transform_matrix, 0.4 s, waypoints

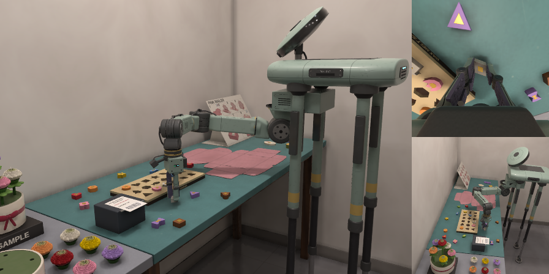R 414 516 837, 0 0 -100, -81 59 0, 24. Base. Camera -411 1501 1331, 56 -80 -22, -82 -56 -2
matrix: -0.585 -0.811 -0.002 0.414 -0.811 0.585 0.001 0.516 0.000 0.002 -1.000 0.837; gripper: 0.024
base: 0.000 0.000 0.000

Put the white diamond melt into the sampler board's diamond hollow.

matrix: -0.720 -0.694 0.002 0.437 -0.694 0.720 -0.005 0.475 0.002 -0.005 -1.000 0.887; gripper: 0.019
